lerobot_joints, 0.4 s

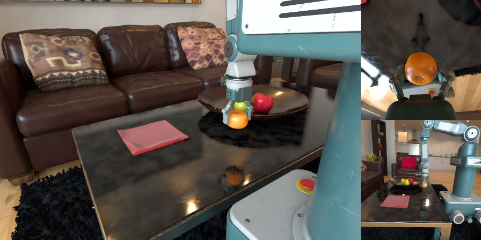R joints 14 70 116 -1 -7 1, 362 -83 544, 0 0 -100, -25 -97 0, 59. Base. Camera -50 347 790, 80 -46 -38, -52 -85 -5
{"j1.pos": 13.8, "j2.pos": 70.5, "j3.pos": 116.0, "j4.pos": -0.9, "j5.pos": -6.6, "j6.pos": 1.5, "grip.pos": 84, "forward.pos": 0.0, "left.pos": 0.0, "turn_left.pos": 0.0}

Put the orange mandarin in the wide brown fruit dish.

{"j1.pos": 22.9, "j2.pos": 67.3, "j3.pos": 108.2, "j4.pos": 0.0, "j5.pos": 5.2, "j6.pos": -0.4, "grip.pos": 80, "forward.pos": -0.1, "left.pos": 0.0, "turn_left.pos": 0.0}
